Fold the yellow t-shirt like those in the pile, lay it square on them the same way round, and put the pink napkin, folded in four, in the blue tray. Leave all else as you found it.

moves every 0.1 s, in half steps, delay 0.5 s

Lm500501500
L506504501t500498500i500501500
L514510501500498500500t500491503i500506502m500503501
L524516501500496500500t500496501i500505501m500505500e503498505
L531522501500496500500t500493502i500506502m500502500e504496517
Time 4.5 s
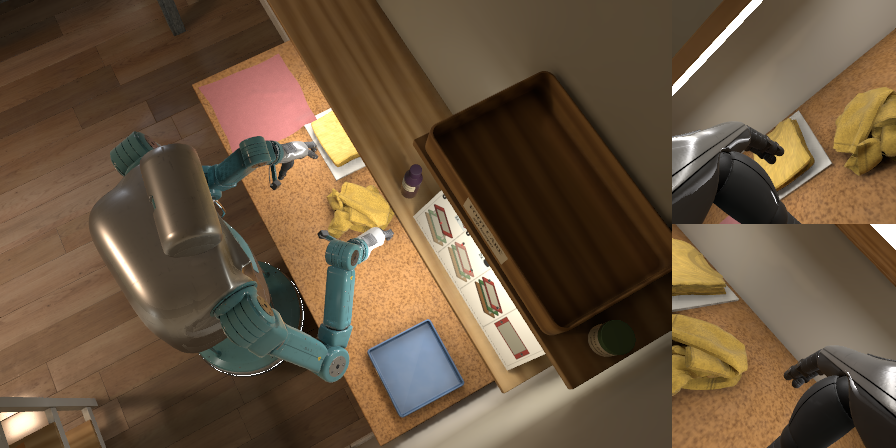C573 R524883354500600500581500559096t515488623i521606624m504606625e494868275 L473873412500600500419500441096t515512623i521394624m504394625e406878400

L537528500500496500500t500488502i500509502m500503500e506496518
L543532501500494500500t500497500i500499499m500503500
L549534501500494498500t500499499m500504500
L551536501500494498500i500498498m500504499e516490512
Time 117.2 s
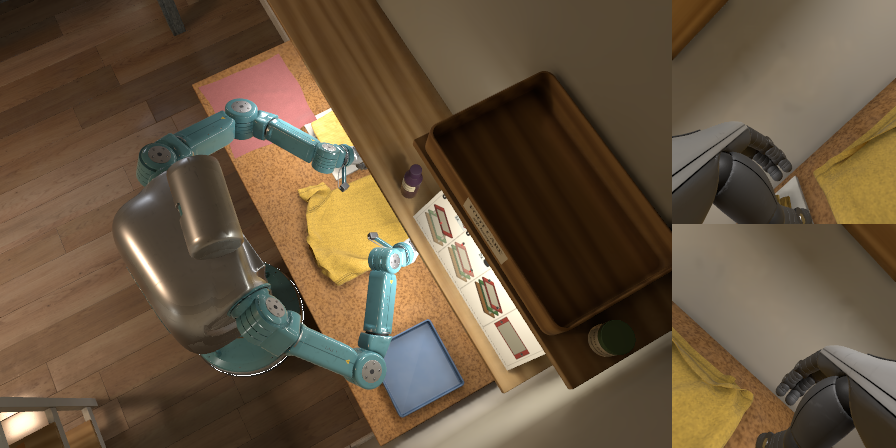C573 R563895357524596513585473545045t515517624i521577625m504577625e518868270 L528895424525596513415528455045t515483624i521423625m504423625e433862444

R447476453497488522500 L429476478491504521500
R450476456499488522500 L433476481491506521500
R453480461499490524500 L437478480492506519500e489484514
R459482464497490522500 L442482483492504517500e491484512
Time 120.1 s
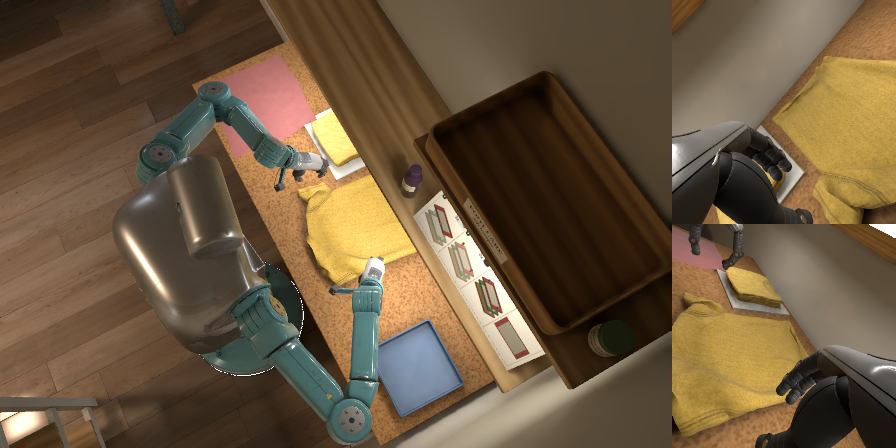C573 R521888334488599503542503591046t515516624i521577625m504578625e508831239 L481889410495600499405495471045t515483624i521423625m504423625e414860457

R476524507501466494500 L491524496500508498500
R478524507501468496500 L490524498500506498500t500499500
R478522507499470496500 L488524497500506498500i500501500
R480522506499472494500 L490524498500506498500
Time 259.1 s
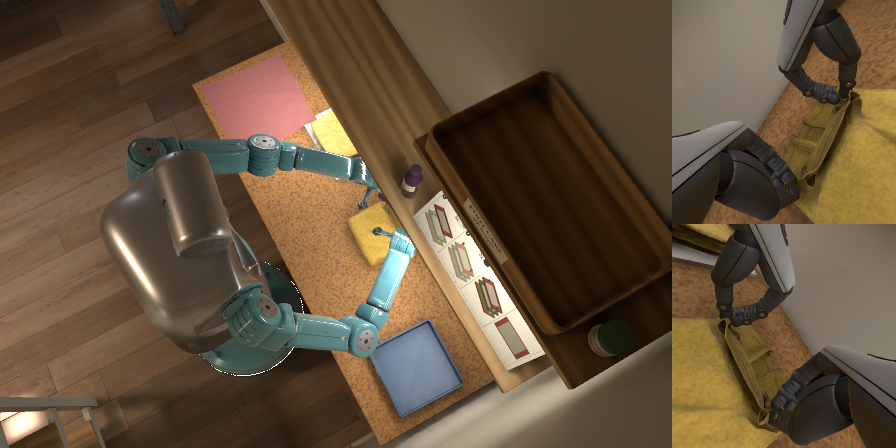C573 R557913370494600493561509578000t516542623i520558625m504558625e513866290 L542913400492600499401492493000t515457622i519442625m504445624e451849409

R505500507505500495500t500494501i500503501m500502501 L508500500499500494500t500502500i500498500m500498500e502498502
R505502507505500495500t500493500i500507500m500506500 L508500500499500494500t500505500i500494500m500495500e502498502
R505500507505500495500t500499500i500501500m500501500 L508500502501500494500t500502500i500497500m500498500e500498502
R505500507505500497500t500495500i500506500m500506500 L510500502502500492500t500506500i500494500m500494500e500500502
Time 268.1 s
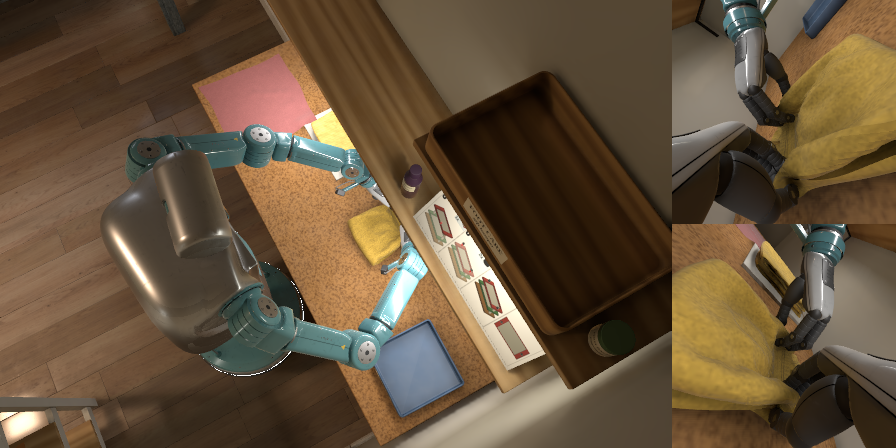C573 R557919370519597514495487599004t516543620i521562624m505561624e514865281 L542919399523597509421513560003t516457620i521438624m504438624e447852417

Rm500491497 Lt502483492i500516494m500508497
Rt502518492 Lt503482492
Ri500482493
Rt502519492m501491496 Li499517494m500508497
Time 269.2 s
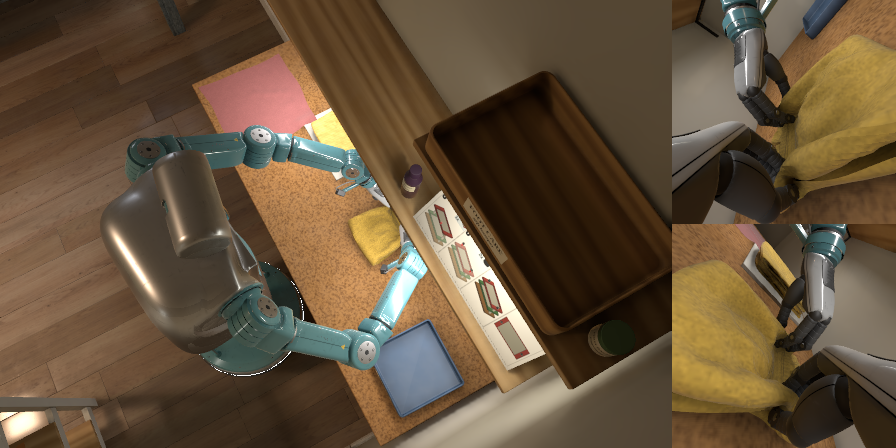C573 R557919371520597514495487599003t516542622i520560625m504559625e514865281 L543919399523597509421513560002t515457621i520440625m504440625e447852417

R497506497498500500500m501490495 L499502504502498500500
R497498495499500496500i498481492m501489495 L497496503502498498500
R495488495501500494500 L495486503503500495500e493486533
R495478495504500493500 L494476501504500493500
R495472497504500493500 L492470498504500493500
R495468497504500491500 L493468496504500493500
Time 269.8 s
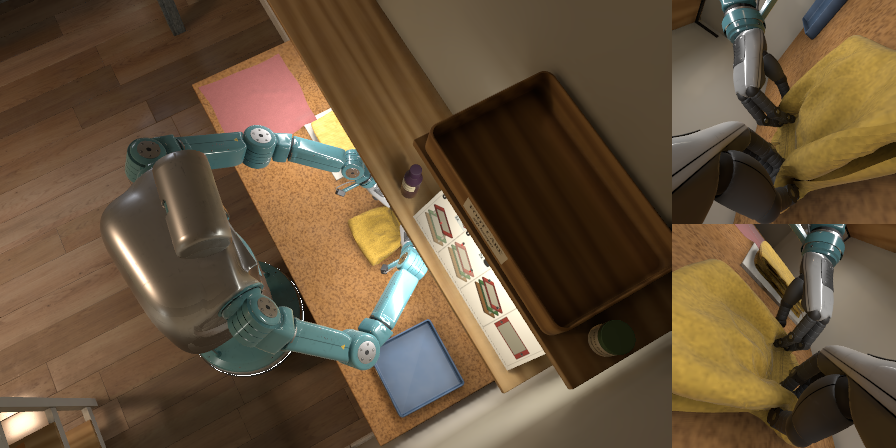C573 R557919371520597514495487599002t517542622i522560625m503559625e514865281 L543919399523597509421513560002t516457621i520440625m505440625e447852417

R495468497504500491500 L494468499506500491500
R495470497504500493500 L494470499504500491500
R495476497503500495500 L495476497504500493500
R496482499503500495500 L497482497
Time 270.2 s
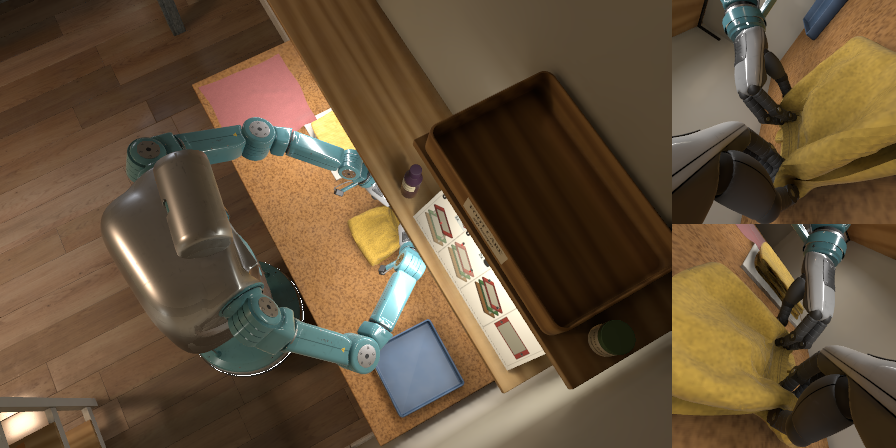C573 R557916370523596515494486599002t517542622i523560625m504559625e513864278 L542916399526596511421514560002t516457621i520440625m505440625e446849423

R498490498 L498490500500500498500
hold
hold
hold
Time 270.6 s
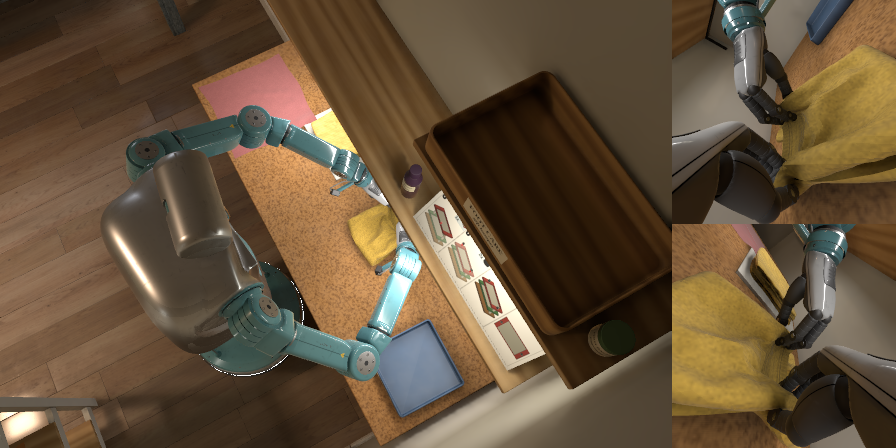C573 R556910369529594518494484598002t517542622i523560625m504559625e513863274 L541910398532594514422517561002t516457621i520440625m505440625e443846430

hold
hold
R496492499500500498500 L495492497502500498500
R491480496503500497500 L491482494503500495500
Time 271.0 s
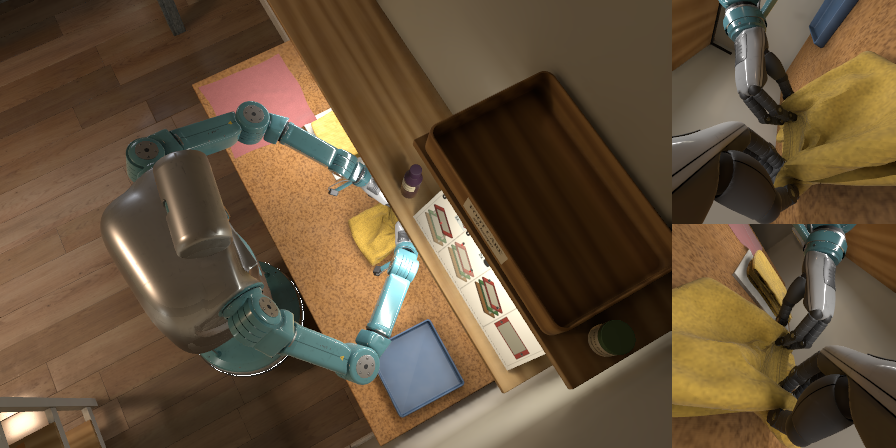C573 R555907369531593519493482598002t517542622i523560625m504559625e513862272 L540907398534593515423518561002t516457621i520440625m505440625e442845431

R486470491504500493500 L485470493504500493500
R482462490504500491500 L482464490504500493500
R480458487504500491500 L479458491504498491500e482496527
R480456487506500491500 L480456489505500489500
R480456489506500491500 L480454489506500491500
R479458491504500491500 L479456491506500491500
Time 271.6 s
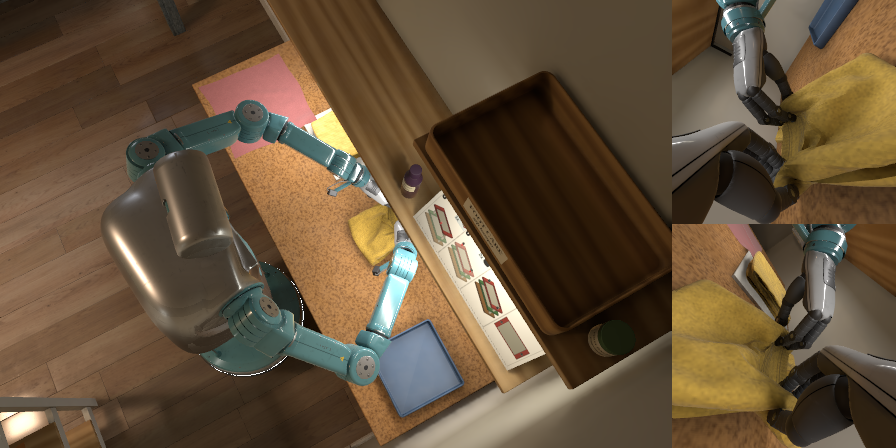C573 R554905369533592520493482598002t517542622i523560625m504559625e513862271 L540905398535592516423519561002t516457621i520440625m505440625e441845433

R479460495504498491500 L478458497504498491500
R480462500504498493500 L475462501504498493500
R476460505504498493500 L472462504504498493500
R474460507504498493500 L472462506504498493500
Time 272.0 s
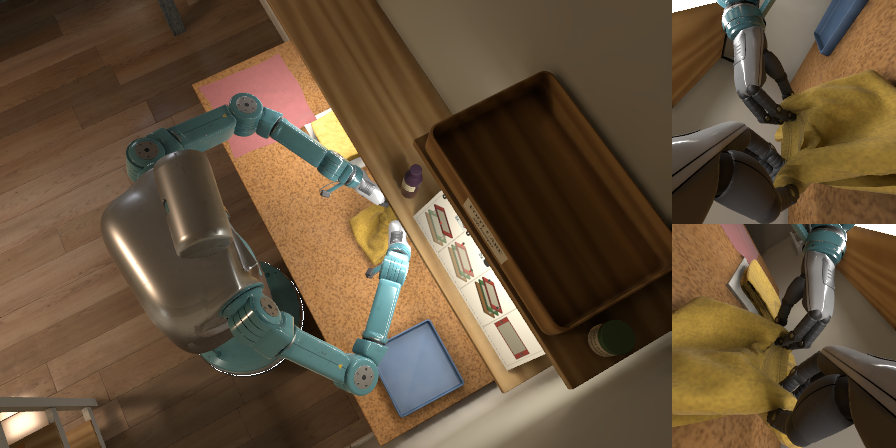C573 R551897367539589523492479597002t517542622i523560625m504559625e512860265 L536897395542589519424522562002t516457621i520440625m505440625e437845438

R474462508504498493500 L471462510504498493500
R475464511504498493500 L471464512503498495500
R476468515503496495500 L473468512503496497500
R475474519503496497500 L474474515503496497500
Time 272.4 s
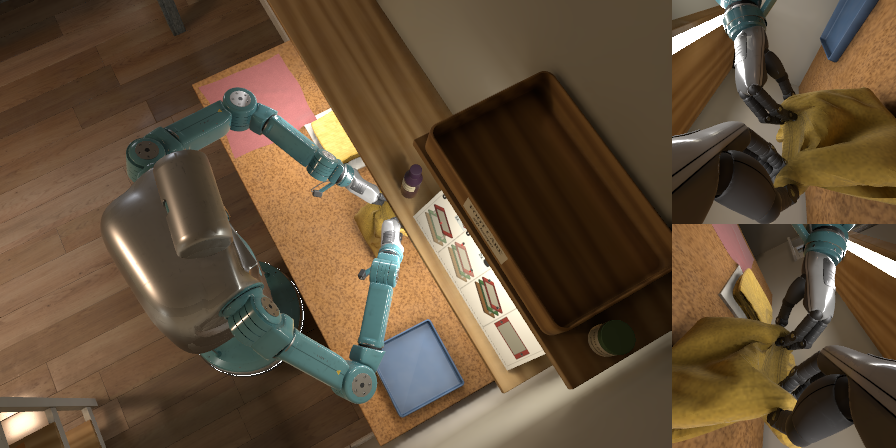C573 R546888366544586526489476597002t517542622i523560625m504559625e511858261 L531888395547585523425525562002t515457621i520440625m505440625e433845442

R476484523502496498500 L474484523
R479490530500496500500 L475490529500496500500
R478492536500496500500 L474492533500496500500
R477492538500496500500 L472494535500496500500
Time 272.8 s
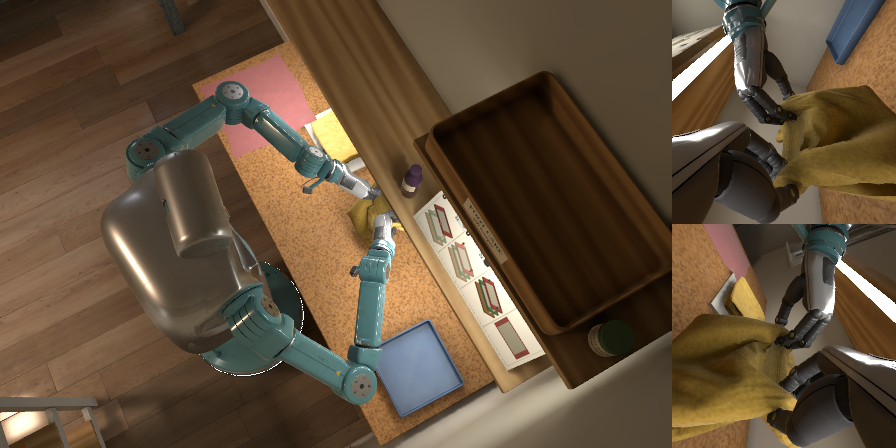C573 R541880368548583529487474596002t517542622i523560625m504559625e511858261 L525879396551582525426527561002t515457621i520439625m505440625e428844447

R475494539500496500500 L469494538500494500500e461488526
R474494543500494500500 L469494540500494500500
R472494543500494500500 L468494542500494500500
R474494543500494500500 L468496542
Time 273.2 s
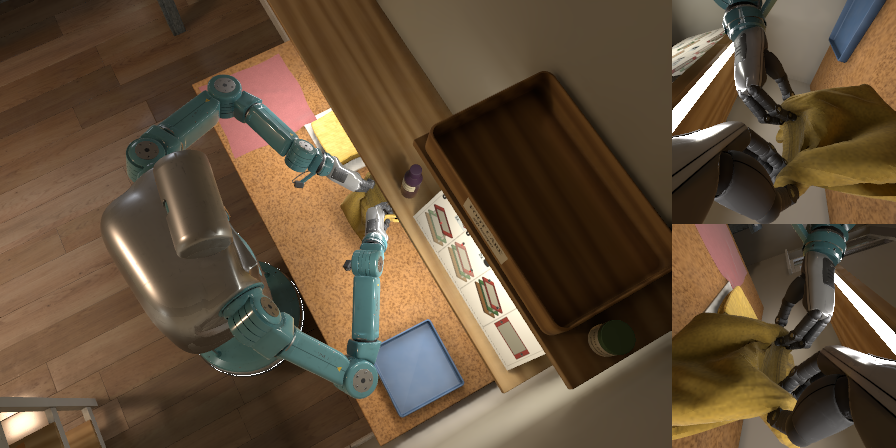C573 R536876373549581531484473595002t517542622i523560625m504559625e512860266 L520875401552581528425527560002t515457621i520439625m505440625e423843451

R474496541 L471496539500496500500
R477496540500496500500 L473496537500494500500
R478496534500496500500 L474498533
R481496531500496500500 L477498530500496502500
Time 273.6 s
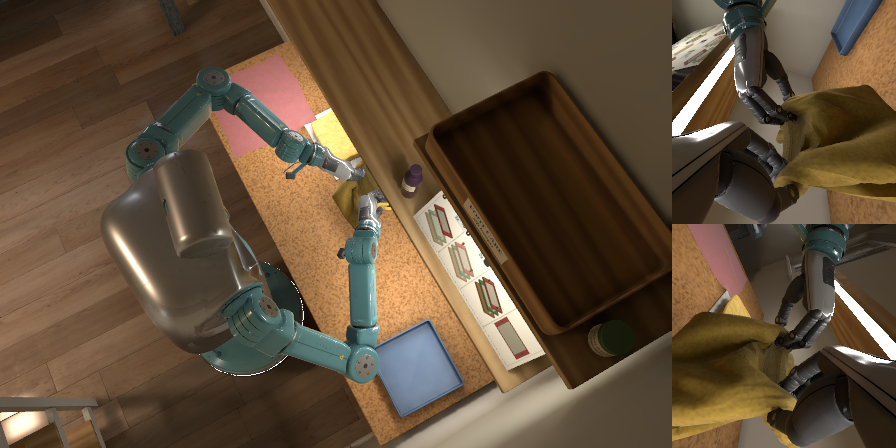C573 R531874381548581533480473594002t517542622i523560625m504559625e513863275 L513874409551581530423528557002t515457621i520440625m505440625e416841456

R484496525500496500500 L482498525
R490498518 L487496520502498500500
R493498511 L492498510500498500500
R497500503 L497500503500498500500
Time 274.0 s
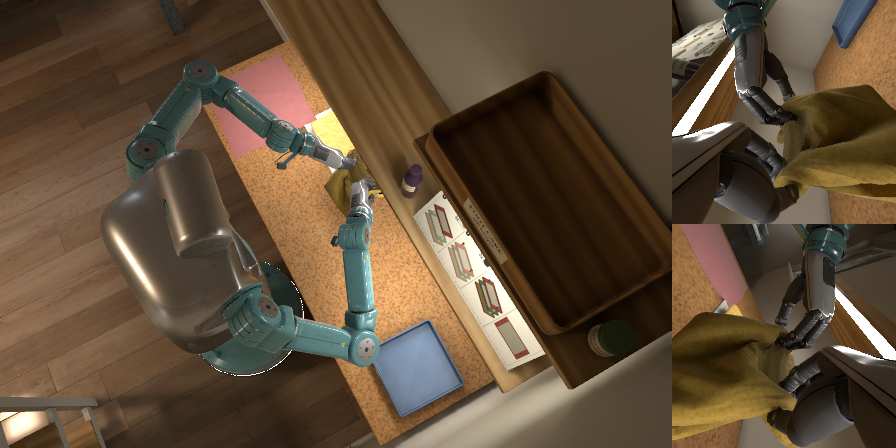C573 R525873390546582534477474594002t517542622i523560625m504559625e513866285 L507873417550581531421528554002t515457621i520440625m505440625e407839460

hold
hold
hold
hold
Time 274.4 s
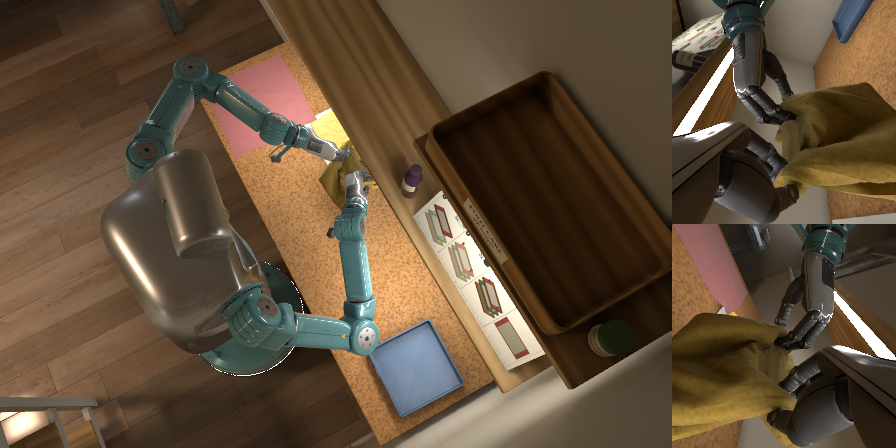C573 R522872396546582535475474593002t517543622i523560626m504559625e513866291 L503872422549581532420527553002t515457621i520440625m505440625e401838462

hold
hold
hold
hold
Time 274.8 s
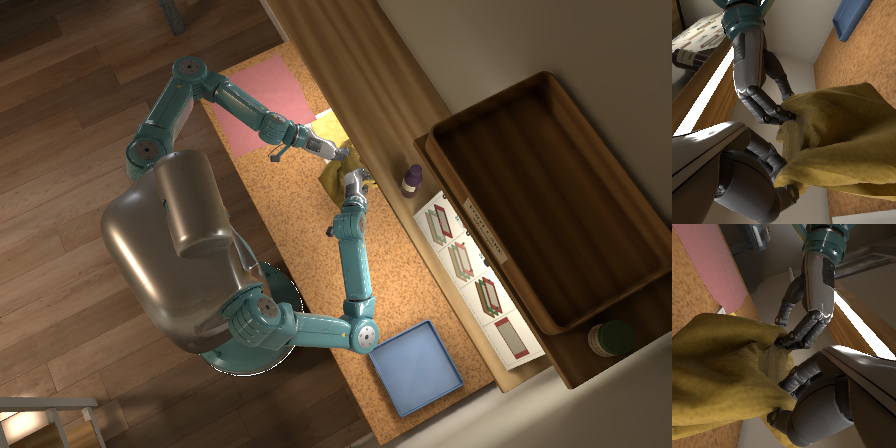C573 R522872396546582535475474593002t517543622i523560626m504559625e513867291 L503872423548581533419527552002t515457621i520440625m505440625e401838462

hold
hold
hold
hold
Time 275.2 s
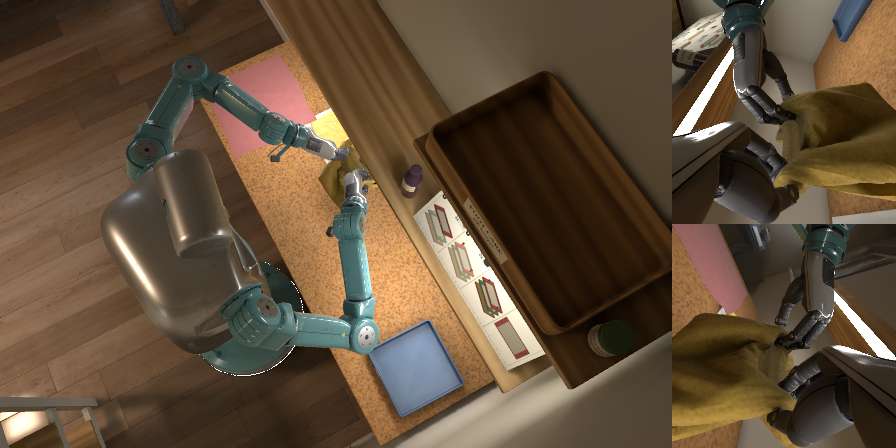C573 R522872396546582535475474593002t517543622i523560626m504559625e513867291 L503872423548581533419527552002t515457621i520440625m505440625e401838462

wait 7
B500501500
B501508497
B502519494
L497500503 B503533490
B504544486
B506553482
B507559480
B507562480
B507562480
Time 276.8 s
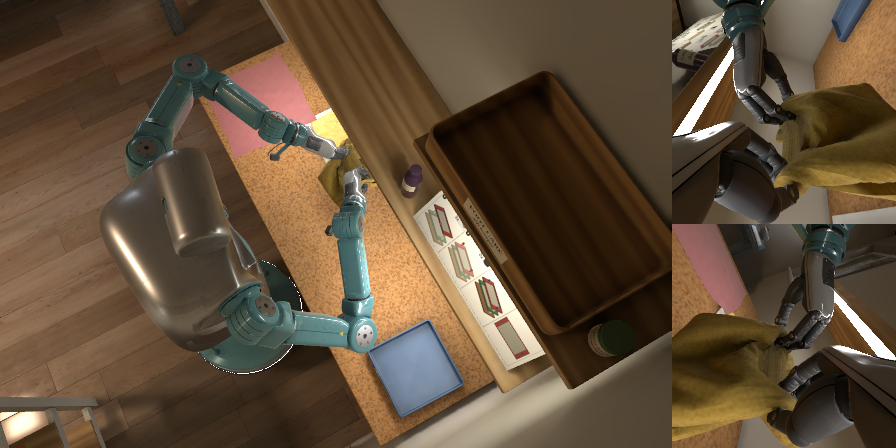C573 R521872398546582535476473593002t517543622i523560626m504559625e511867294 L502872424549581532420527553002t515457621i520440625m505440625e400838465

B506560481
B506554482
B505546485
B504535488
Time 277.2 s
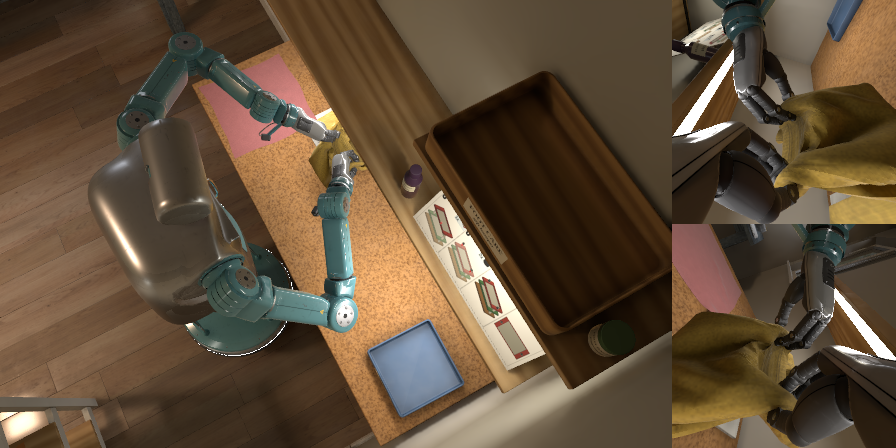C573 R513872412548582533480473594002t517542622i523560626m504559625e498867308 L495872439550581530422527557002t515457621i520440625m505440625e396838485

B502523492
B501511496
hold
hold
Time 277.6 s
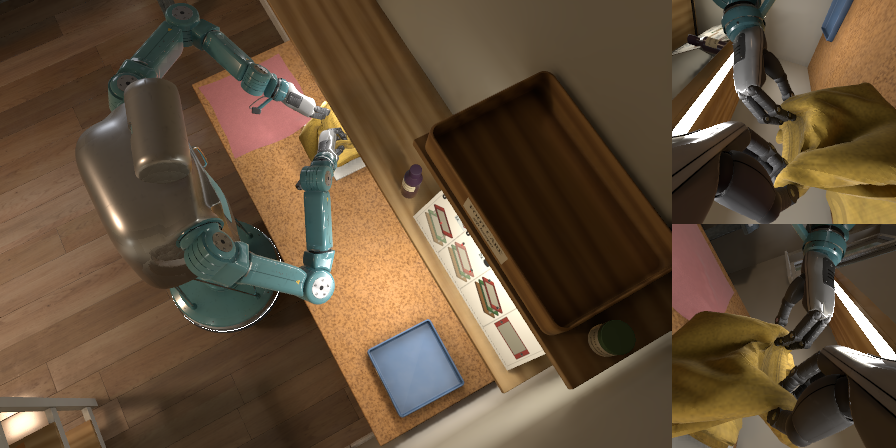C573 R504872429550582530486474595002t517542622i523560625m504559625e484867325 L488872457552581527426527561002t515457621i520439625m505440625e392838508

hold
hold
hold
hold
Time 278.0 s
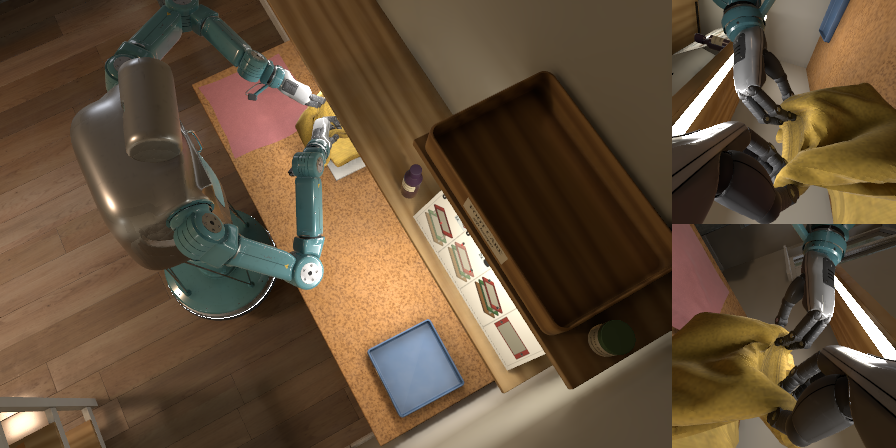C573 R501872436550582528489474596002t517542622i523560625m504559625e478867333 L486872465553581525428527563002t515457621i520439625m505440625e391838518

hold
R505502503503500495500 L503502503503500495500
R511504507507498489500 L509504506507498489500
R518508510507496485500 L514506511507496485500
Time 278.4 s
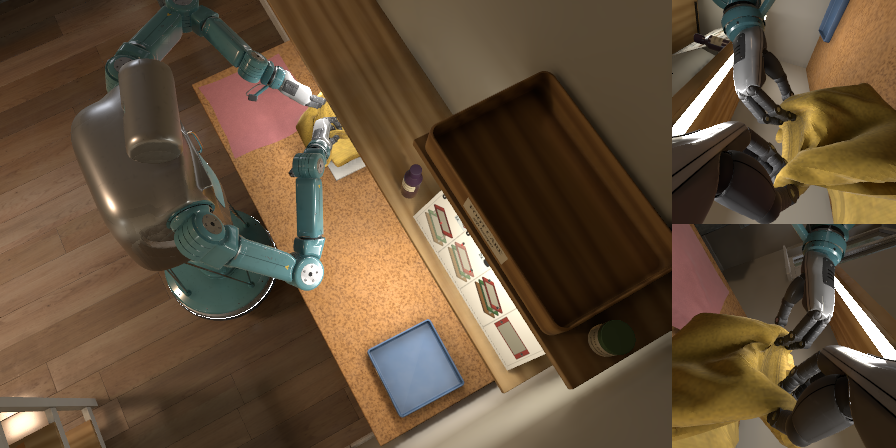C573 R501872436550582529488474596002t517542622i523560625m504559625e478867333 L486872464553581525428527563002t515457621i520439625m505440625e391838518

R522508511510496482500 L518508512510496484500
R524510513510498482500 L519510515510496482500
R524510513508498483500 L519512515508496483500
R522512513507498487500 L516512512507498489500
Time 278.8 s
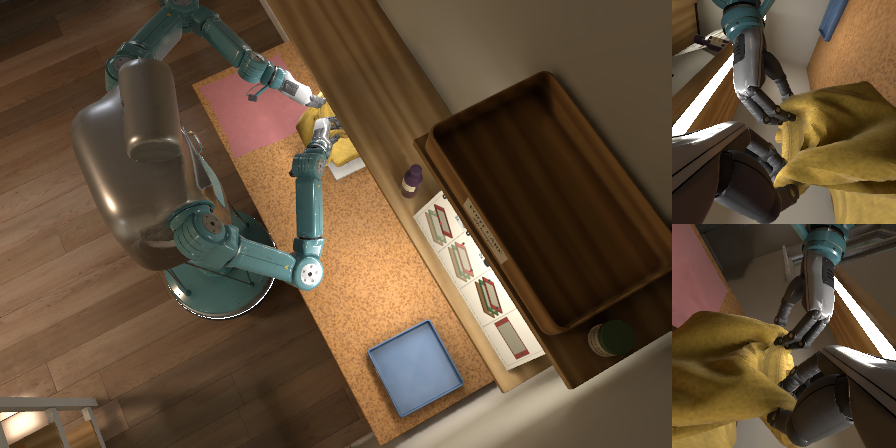C573 R502873436552580530488472595002t517542622i523560625m504559625e477867333 L487873465555579527428528564002t515457621i520439625m505440625e391838518

R518514510506498493500 L514514509504500493500
R517516508503498495500 L514516509503500495500
R517518508503498495500 L516520510503498495500
R517520508 L516518510
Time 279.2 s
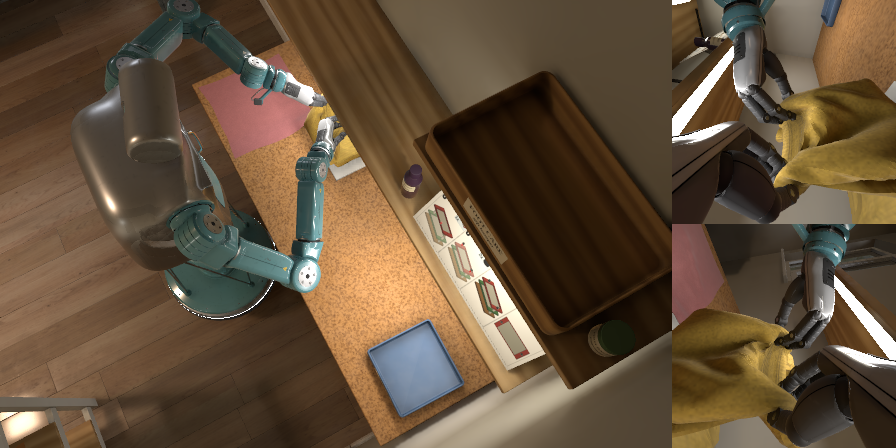C573 R507874439561571536482468593002t517543622i523560626m504559625e475869332 L491874468563571533430532564002t515457621i520439625m505440625e390844516

R519520508500500498500 L516520510
R522522511500500500500 L520522513
R526526514499500504500 L524526513500498502500
R527528516497500505500 L527530516497498505500
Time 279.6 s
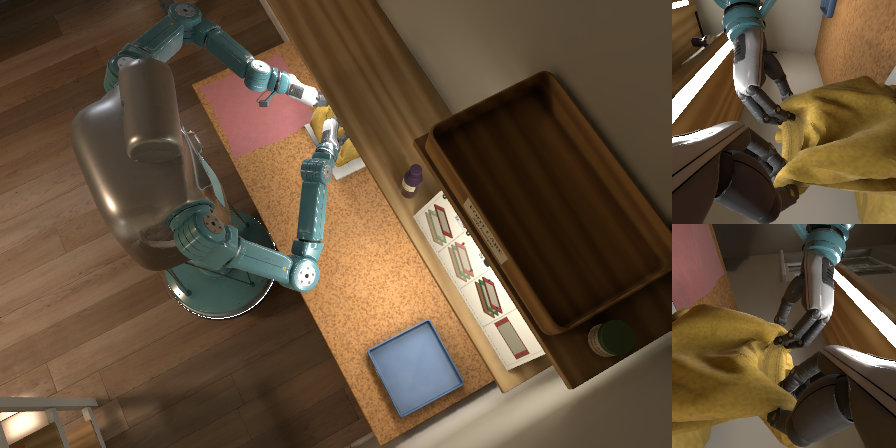C573 R511877442564566540478466592002t517543622i523560626m504559626e475870332 L494877470566566536431534564002t515457621i520439625m505440625e390848515

R529530517494500507500 L529532517494500507500
R530530515494500507500 L527530516494500507500
R528528514496500507500 L526528514496500507500
R522522511497500505500 L522522513496500507500
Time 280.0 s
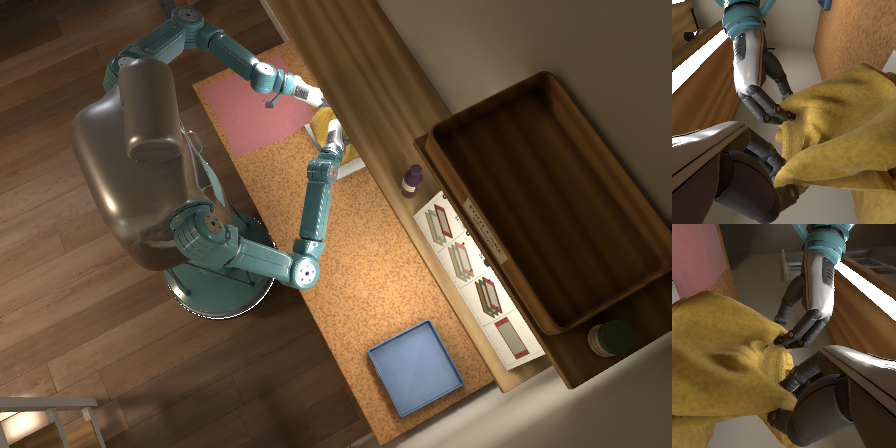C573 R515882444564565540478466591002t517543622i523560626m504559626e475870333 L498882472566565537431534564002t515457621i520439625m505440625e391851513

R517518508497500505500 L516516510
R509510504 L509510506
hold
hold
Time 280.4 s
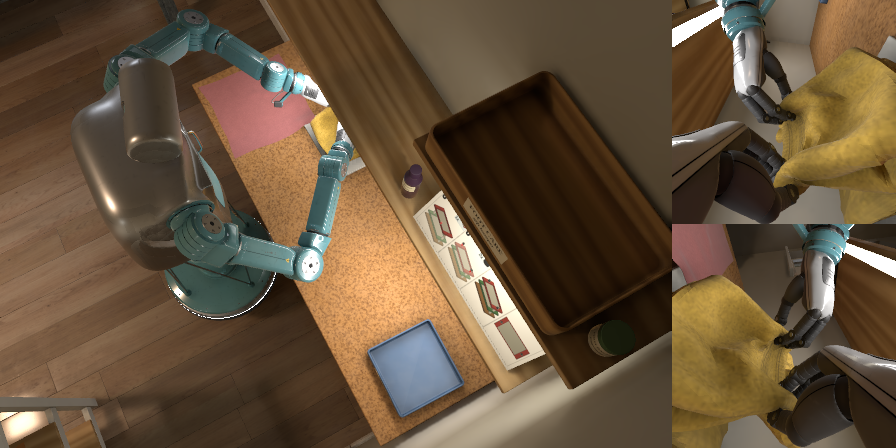C573 R521888447561570538480468592002t517543622i523560626m504559626e477868338 L504888475563570535429533563002t515457621i520439625m505440625e395851511

hold
R502500500 L500500502500500502500
R507508504497500505500 L505508505497500505500
R513516507493500511500 L512516509493500511500
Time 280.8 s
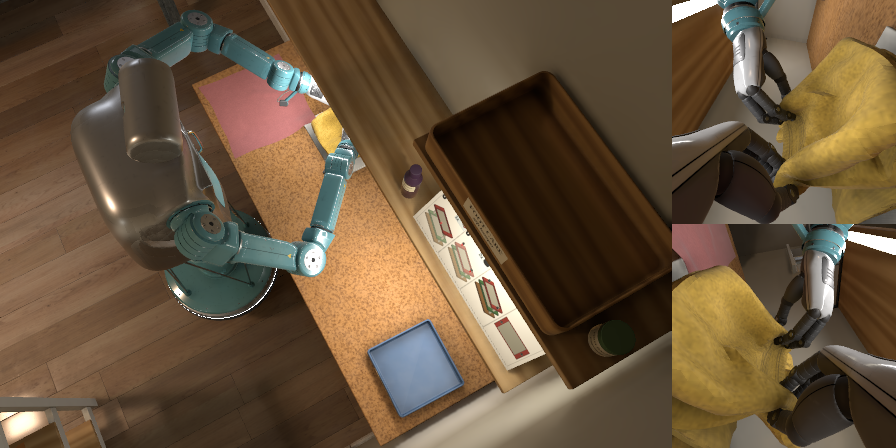C573 R524891449559572537480469593002t517543622i523560626m504559626e479866341 L507892477561572534428532562002t515457621i520439625m505440625e398850510

R518524512491500514500 L518526510491500514500
R521528515490500516500 L522528513490500518500
R522528513490500518500 L521528515489500520500
R520526511490500518500 L520524513490500518500
R517522508490500516500 L515522507490500516500
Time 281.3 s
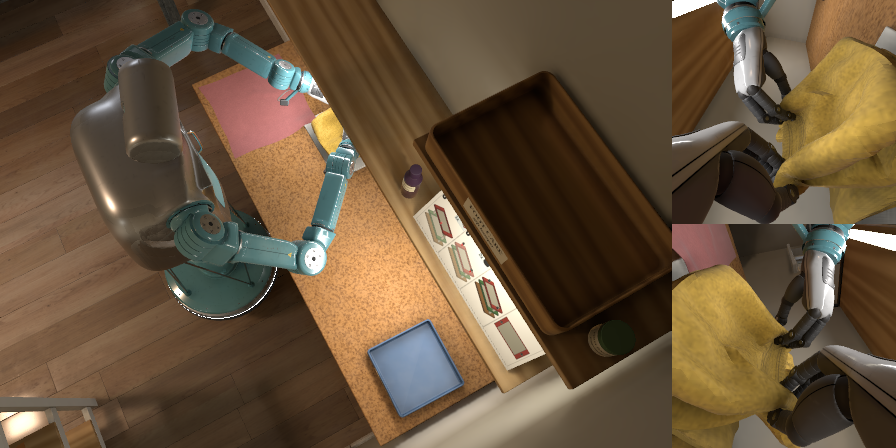C573 R525893449557574536481469593002t517543622i523560626m504559626e480865342 L508893478559574532428531562002t515457621i520439625m505440625e399850510

R511518507491500514500 L509518506491500514500
R507516504491500514500 L506518501491500514500e539448482
R505514503493500515500 L504518499490500516500e547440474
R508514502493500513500 L503524486490502516500e559430456
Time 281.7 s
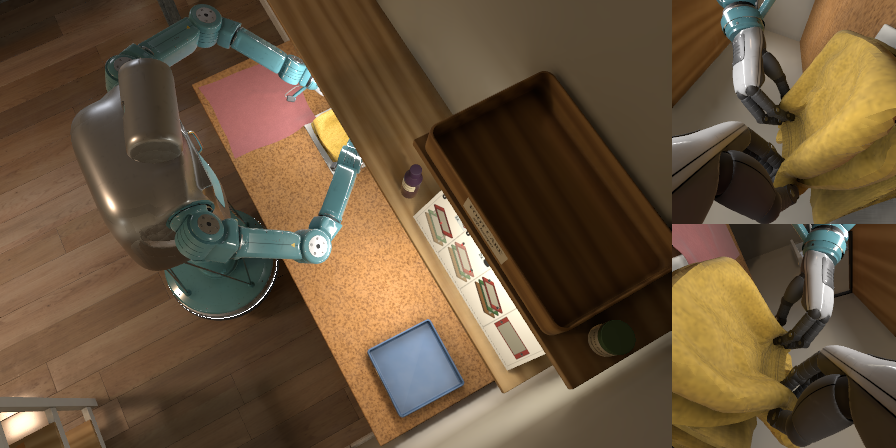C573 R528899452547583530485474595002t517543622i523560625m504559626e483861348 L512899480549583527424526560002t515457621i520439625m505440625e406843508

R505512503493500511500t501521490 L503516497493500513500e565418439
R505510503493500511500 L509502516496496509500e552436442
R503512503493500511500 L508502520496496509500e529470459
R503512503494500509500 L502512511495500511500e515500479
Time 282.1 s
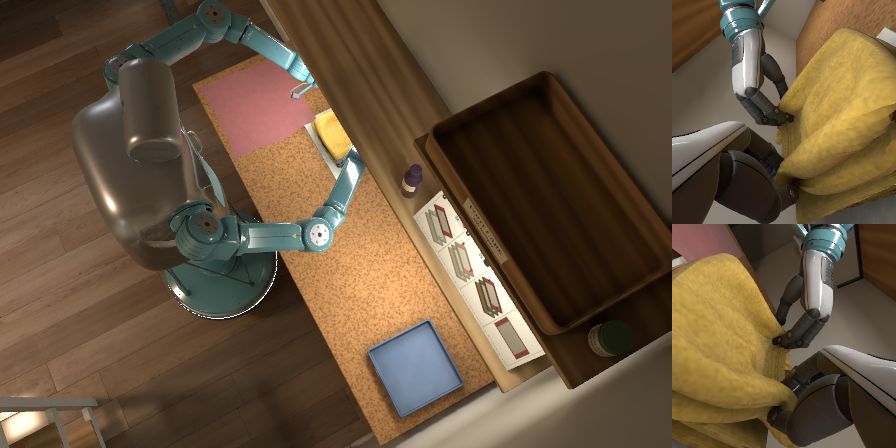C573 R530903453538589524487479597002t517542622i523560625m504559625e484857355 L513903481540589520422522558002t515457621i520440625m505440625e414834505

R503510503496500507500 L503512507496498509500e506512491
R502510500497500505500 Le503510497
R502510500 L499508504499498504500
hold
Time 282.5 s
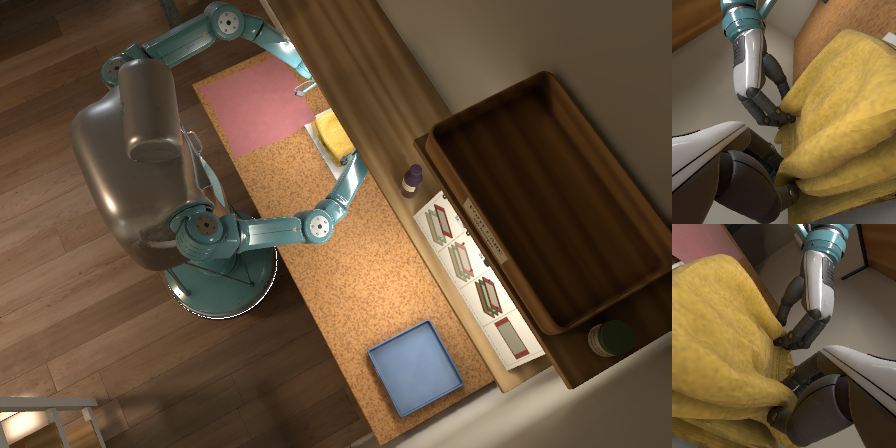C573 R531905453530593520489483598002t517542622i523559625m504559625e484855360 L515905481533593516420518557002t515457621i520440625m505440625e425819495

hold
hold
hold
hold
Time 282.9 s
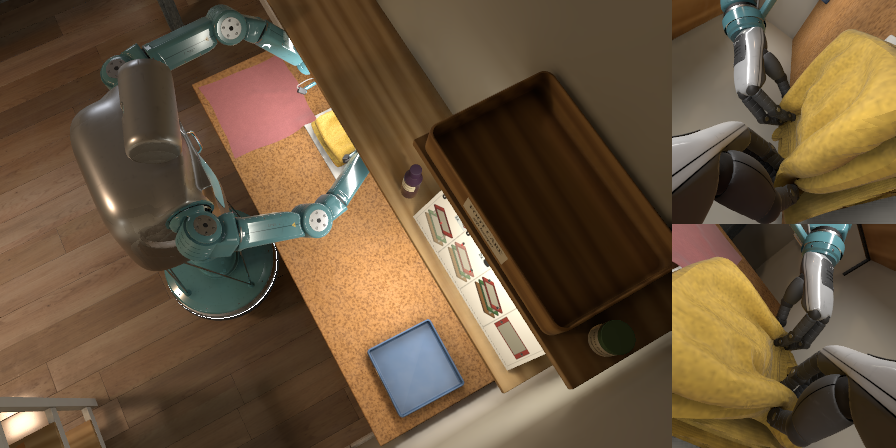C573 R531906454525595518489484598002t517542622i523559625m504559625e484854364 L515906481528595514419516557002t515457621i520440625m505440625e427819492

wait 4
Le493514511
hold
Le491516514
hold
Le493516511
hold
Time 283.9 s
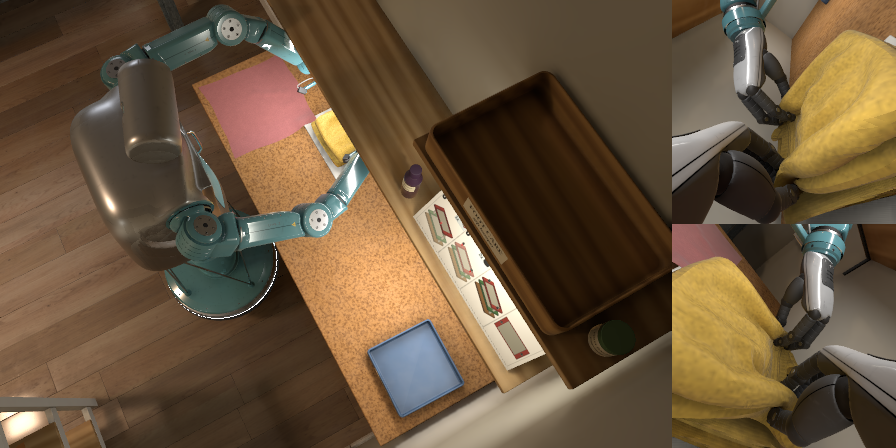C573 R531906454525595518489484598002t517542622i523559625m504559625e484853364 L515906481528595514419515557002t515457621i520440625m505440625e428819491

Le492516510
hold
Le492516510
hold
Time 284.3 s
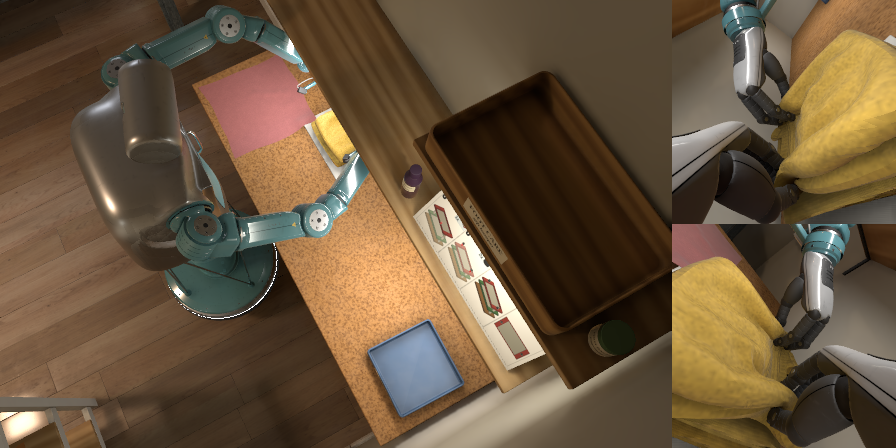C573 R531906454525595518489484598002t517542622i523559625m504559625e484854364 L515906482528595514419515557002t515457621i520440625m505440625e426821494

Le492518508
hold
Le490522510
Le487526511
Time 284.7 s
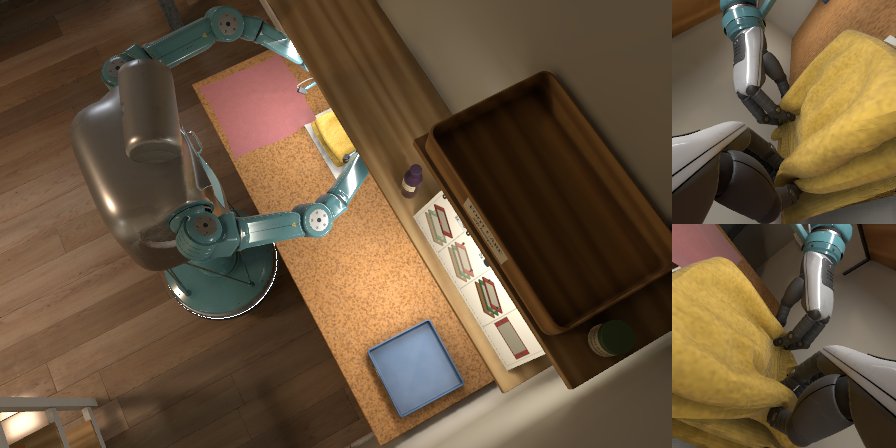C573 R531906454525595518489484598002t517542622i523559625m504559625e484854364 L515906482527595514419515557002t515457621i520440625m505440625e425823495

Le485528511
Le486530509
Le486534509
Le484538509
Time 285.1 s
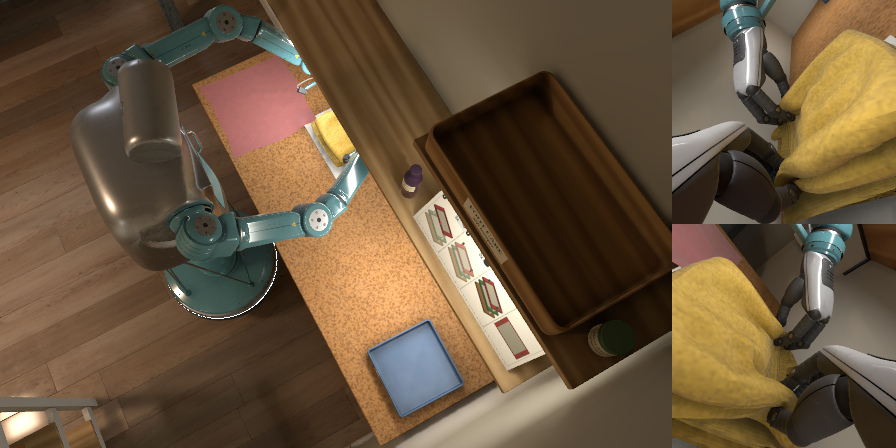C573 R531906454525595518489484598002t517542622i523559625m504559625e484853364 L515906482527595514419515557002t515457621i520440625m505440625e423825497

Le482542506
Le481546504
Le482548500
hold
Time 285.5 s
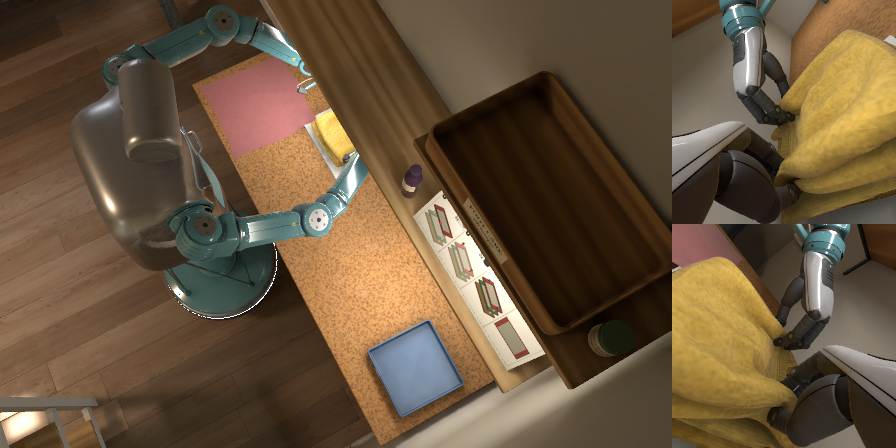C573 R531906454525595518489484598002t517542622i523559625m504559625e484853364 L515906482527595514419515557002t515457621i520440625m505440625e421830499

hold
hold
hold
hold
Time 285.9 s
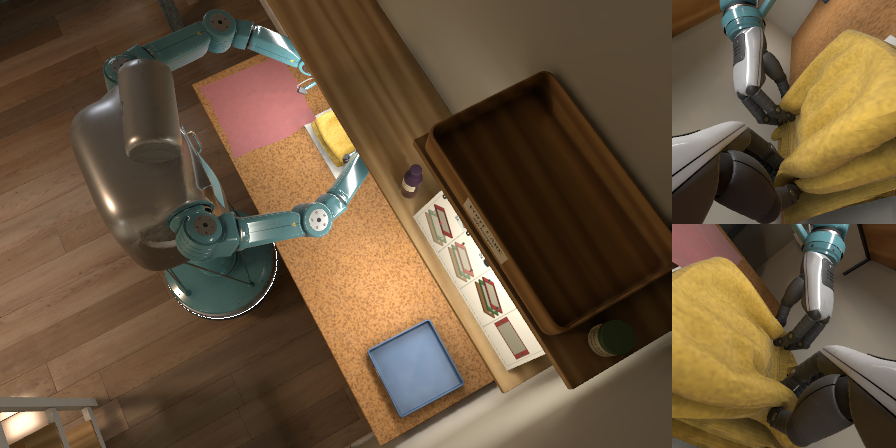C573 R531906454525595518489484598002t517542622i523559625m504559625e484853364 L515906482527595514419515556002t515457621i520440625m505440625e417838500

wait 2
R502508498 L499508506500500500500
R503508497t501518493i497483494m501491496 L497508505t503482492i500516494m500508497
R503508495t500512495i497487495m501493497 L496506507t502488496i501513496m500506498
R504506493498500498500t499500500i498495498m501498499 L494506507t500502501i501504499m500501500
R504506491t499490502i500503500m500504500 L494504509502500500500t500511502i501499500m500497500
R504504491i501501500m500502500 L492504508502500498500t499512502i500499500
R504502491500502498500t499486502i500506500m500507500 L492502508t499515502i500495500m499493500
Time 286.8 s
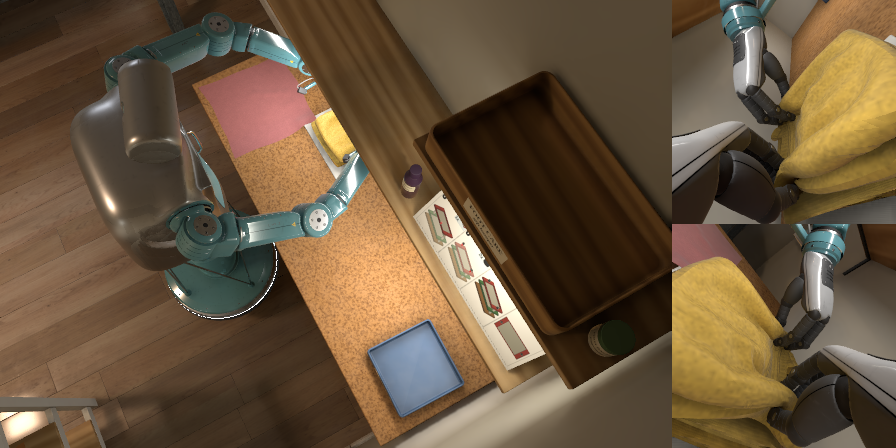C573 R531906454525595518489484598002t517542622i523559625m504559625e484853364 L515906482528595514419515556002t515457621i520440625m505440625e416841500

R504502491t499492501i500501500m500502500 L492502507t500507501i500499500m500497500
R503502488500500498500t500492500i500506499m500507500 L494500507500500498500t500507500i500495499m500494500
R503498488500500498500t500499500i500501499m500501500 L494498507t500502500i499498499m500498500
R502498490500500498500t500495500i500506499m500506500 L492498507500500498500t500505500i499494499m500494500
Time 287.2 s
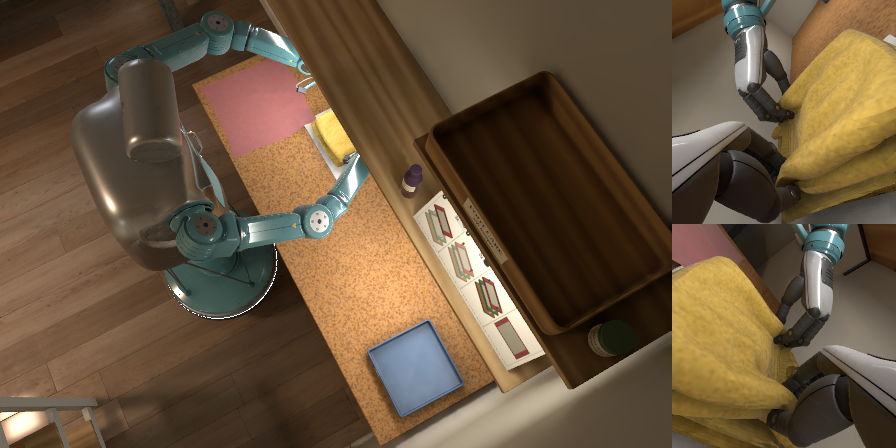C573 R532906453526595518489484598006t516539623i521561625m504559625e484854363 L514906482528595514419515557006t516460623i521438625m505440625e415841501

R504496491501500496500t500499500i500501499m500502500 L492496507500500498500t500503500i499497500m500497500
R505494489503500497500t500495500i500505499m500506500 L492494508501500496500t500504500i500496500m500496500
R505492487503500495500t500498500i499501500m500502500 L490492510503500495500t500503500i500497500m500497500
R503492484504500493500t500496500i499503500m500504500 L489492512506500493500t500503500i501499500
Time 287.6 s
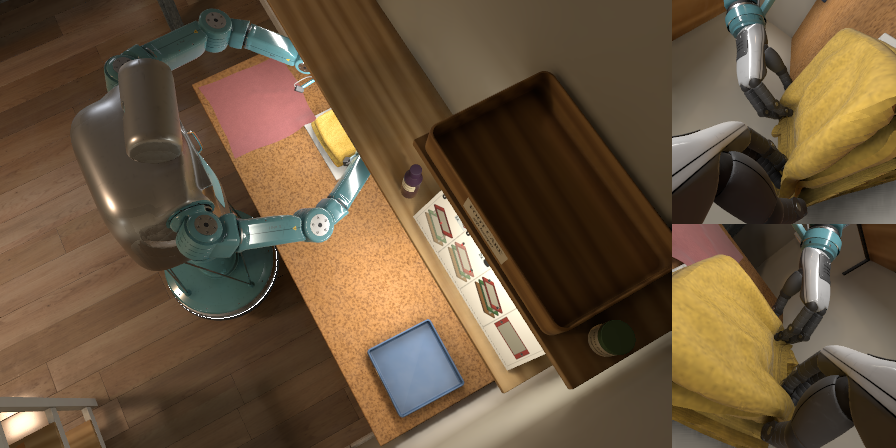C573 R532906451527595518489484598024t515527625i521567626m504565625e485854360 L513906484529594515419516557024t515473624i521432626m504434625e414841503

R503492484506500491500i500500501 L487490511504500491500t500503500m500498500
R503492484506500491500t500497500m500503500 L487490511504500491500
R502488484506500491500 L486488509504500491500e472512516
R496484483507500489500 L483486504507500489500e464524516
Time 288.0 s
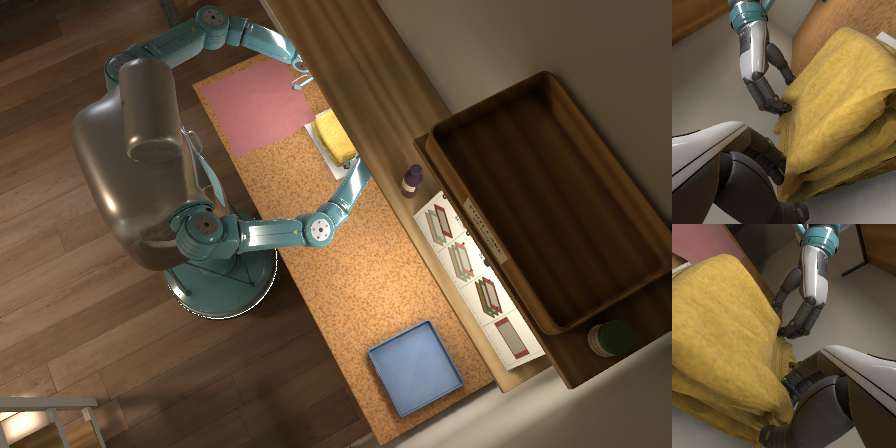C573 R533905449529594519489483598032t515524625i521572625m504569626e485855357 L511905485531594516419517557034t515477624i520427625m504429625e412840505

R488480481507500487500 L479482502509502486500e456532515
R482476480508500483500 L474476498510502484500e452536514
R479474477510502484500 L470472495509502486500e448538511
R475474476509502488500 L469474493507502487500e451536508
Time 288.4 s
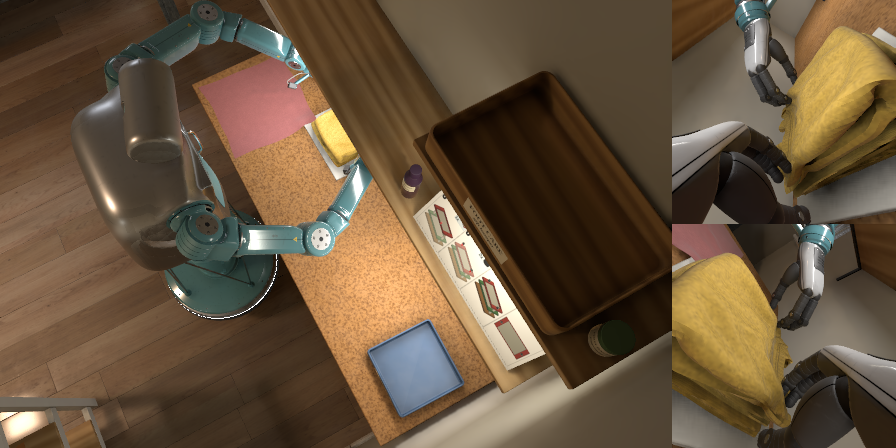C573 R534903446534591523488480597038t515521625i521575625m504573626e486856351 L509903488536591519420520557039t515480624i521426625m504426625e407839509

R474474478506502491500 L471474493507502489500e456530507
R470476477503502495500e493502459 L467476491504502493500e460524505
R464478476 L464478486e462520504
R459478472500502500500 L461478483500502500500e463518502
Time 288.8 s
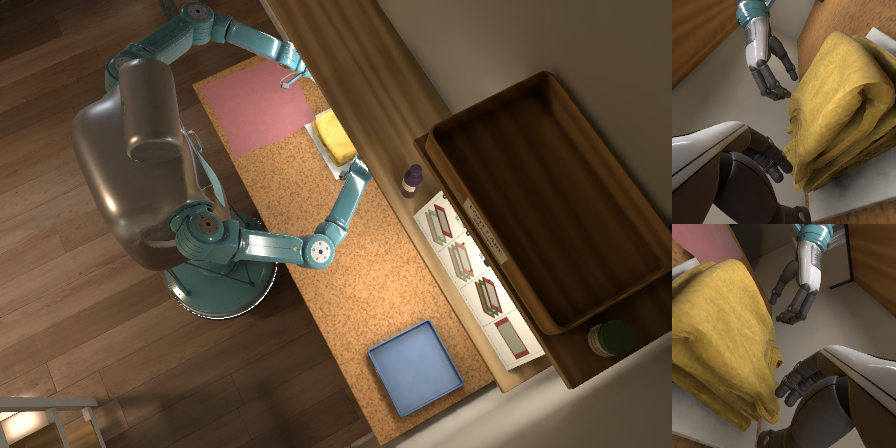C573 R532898442543586527486477596040t515520625i521574626m504574626e485858342 L505898489545586524423524559040t515480624i521426625m504426625e398845512

R457480472500504500500 L457480480e463518502
R457482474 L459482481500504500500e465518500
R459484474500502500500 L463484482e469516499
R466486478 L469486485e474512498
